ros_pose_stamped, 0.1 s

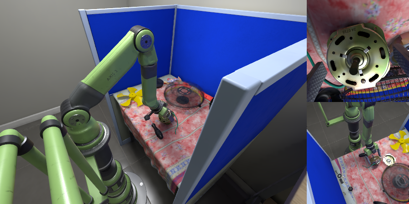R 418 14 61, 54 11 -83, -20 98 0, 104. Camera 47 -410 646, 42 63 -65, 83 -56 0
pose: {position: {x: 0.4183, y: 0.0142, z: 0.0609}, orientation: {x: -0.098, y: 0.953, z: 0.029, w: 0.286}}
gripper: {position: 0.1040}

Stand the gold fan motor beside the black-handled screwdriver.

pose: {position: {x: 0.4272, y: 0.0167, z: 0.0469}, orientation: {x: -0.099, y: 0.953, z: 0.028, w: 0.286}}
